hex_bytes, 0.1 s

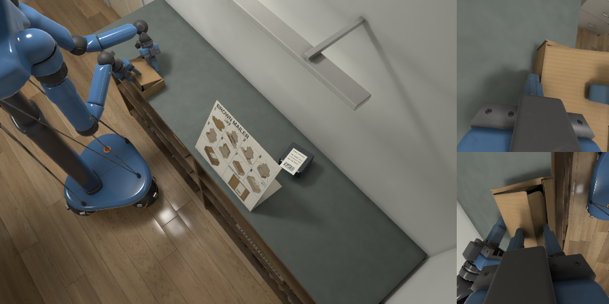R -510 1480 1188, 35 89 28, -69 45 -57, 41. L -415 1519 1265, 24 81 -54, -76 -18 -62, 0. Base. Camera 1574, -2 89 45, 100 2 0

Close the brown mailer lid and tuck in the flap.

8008207F97307F080532E800800800800800800FEE800800800
